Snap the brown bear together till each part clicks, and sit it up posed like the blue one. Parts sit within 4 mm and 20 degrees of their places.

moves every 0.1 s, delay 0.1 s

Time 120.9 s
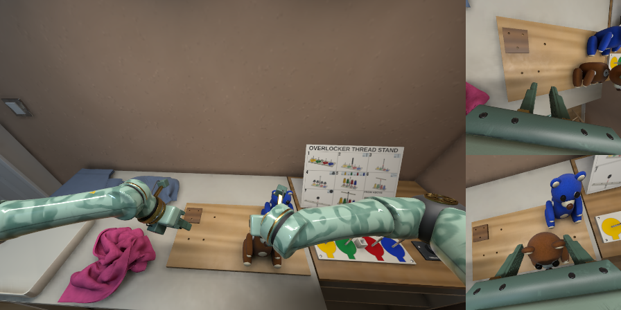C538 R529621318503585552600500495078e600572292 L464628318539591516589468468025e380563277

R500507500
R500505499
R500505499
hold
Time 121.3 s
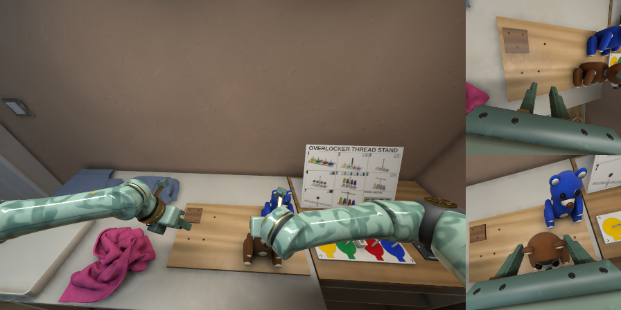C538 R529623318503585553600500495078e600573292 L464628318539591516589468468025e380563277

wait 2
R500505500
R500508500
R500511500
R500514499
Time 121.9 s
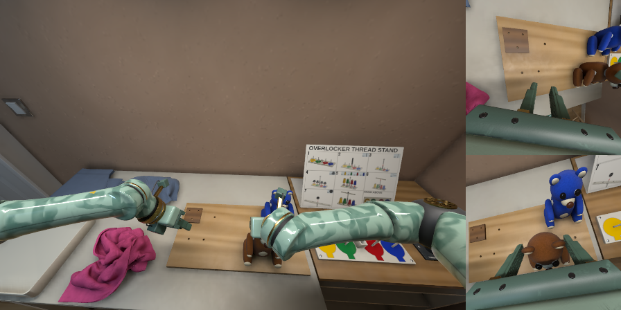C538 R529623318503585553600500495078e600574292 L464628318539591516589468468025e380563277

R500514499
R500514499
R500508499
R500505499
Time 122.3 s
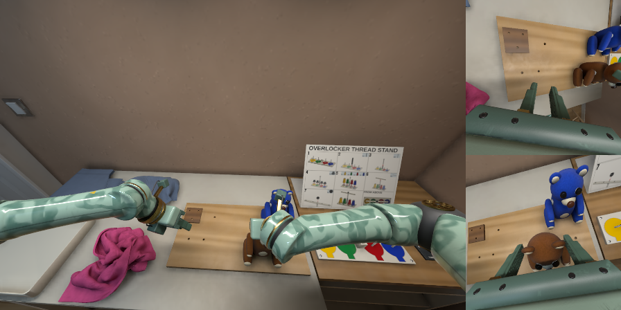C538 R529625319503584554600500495078e600575291 L464628318539591516589468468025e380563277

R500503499
R500502499
hold
hold
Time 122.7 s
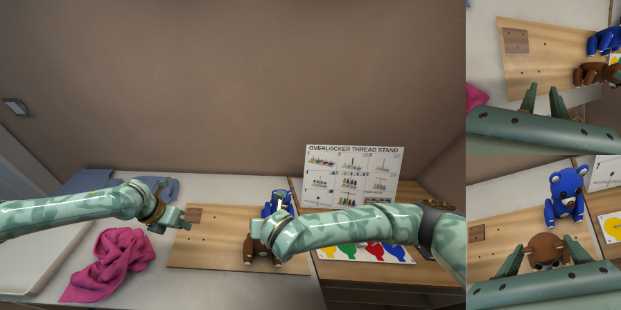C538 R529625318503585553600500495078e600574291 L464628318539591516589468468025e380563277

R500502499499501500516
hold
hold
hold
hold
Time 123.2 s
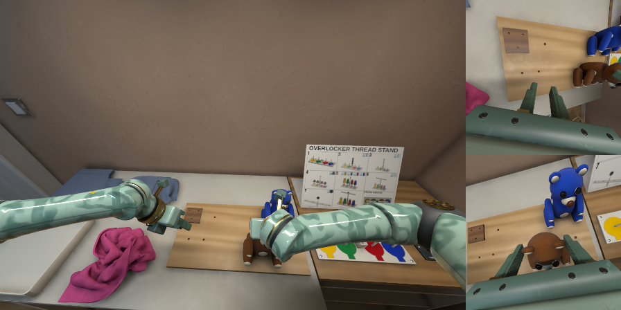C538 R529625318503585553600500494081e600575291 L464628318539591516589468468025e380563277

hold
R499497499
R499493499
R500487499
